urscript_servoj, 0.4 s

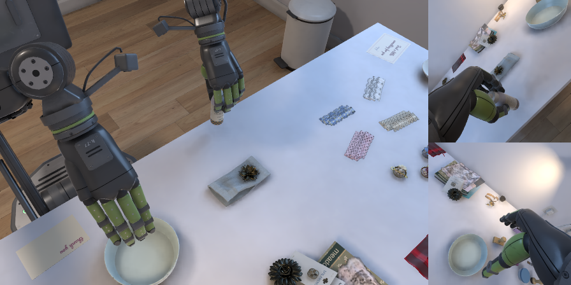R joints 91 10 -75 83 -126 92 -112, 561 28 979, 0 0 -100, 100 0 0, 96, tips 15 -12 123, 21 106 124, 4 106 125, -13 107 122, -28 104 102. L joints 79 93 -89 130 67 -49 30, 384 339 856, 0 0 -100, -97 26 0, 24, tips 16 -27 124, 21 -64 125, 4 -66 126, -12 -59 122, -28 -61 110. Torso joints 335. Camera 873 -40 1484, -49 38 -78, 61 79 -1
servoj([1.5817, 0.1735, -1.3155, 1.4557, -2.2047, 1.6080, -1.9534]) # right
rq_move(0) # right
set_thumb([0.015, -0.012, 0.123]) # right
set_index([0.021, 0.106, 0.124]) # right
set_middle([0.004, 0.106, 0.125]) # right
set_ring([-0.013, 0.107, 0.122]) # right
set_little([-0.028, 0.104, 0.102]) # right
servoj([1.3852, 1.6251, -1.5494, 2.2653, 1.1645, -0.8559, 0.5172]) # left
rq_move(193) # left
set_thumb([0.016, -0.027, 0.124]) # left
set_index([0.021, -0.064, 0.125]) # left
set_middle([0.004, -0.066, 0.126]) # left
set_ring([-0.012, -0.059, 0.122]) # left
set_little([-0.028, -0.061, 0.110]) # left
set_torso([0.335])

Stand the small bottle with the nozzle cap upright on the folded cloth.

servoj([1.5827, 0.1739, -1.3149, 1.4585, -2.2041, 1.6098, -1.9520]) # right
servoj([1.5111, 1.3028, -1.6337, 2.0614, 1.1224, -0.9269, 0.6397]) # left
rq_move(232) # left
set_thumb([0.015, -0.038, 0.121]) # left
set_index([0.021, -0.058, 0.124]) # left
set_middle([0.004, -0.062, 0.124]) # left
set_ring([-0.012, -0.060, 0.122]) # left
set_little([-0.028, -0.062, 0.110]) # left
